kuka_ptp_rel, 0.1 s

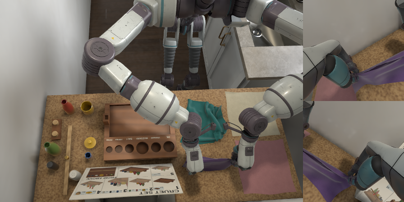R joints -46 144 67 101 65 -57 71, 822 -80 114, 0 1 -100, 100 7 0, 0, tips 21 40 153, 30 57 153, 6 57 153. L joints 138 38 -118 103 65 -60 80, 811 120 116, 0 0 -100, -100 -7 0, 0, tips 22 -43 153, 31 -60 154, 6 -58 153. Torso joints 438. Base. Camera 992 -303 1214, -40 4 -91, 3 100 3

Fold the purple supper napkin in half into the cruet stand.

R: PTP_REL {A1 0.66, A2 -0.26, A3 0.06, A4 0.45, A5 0.56, A6 -0.34, A7 -0.17}
L: PTP_REL {A1 0.43, A2 0.29, A3 0.45, A4 0.24, A5 0.60, A6 -0.19, A7 -0.88}
